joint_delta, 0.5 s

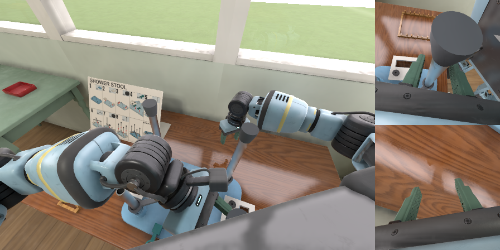R joints 87 48 -80 90 72 -82 36, 520 -304 110, 0 -2 -100, -10 99 -2, 60. L joints 94 15 -81 127 -83 57 -25, 191 -105 308, -50 -59 -63, -76 65 0, 44. Torso joints 441. Base. Camera 171 -19 652, 65 -16 -74, -24 -97 0

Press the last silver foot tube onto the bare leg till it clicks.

R500500500500500500500500 L522521534507544522499508 B500500500
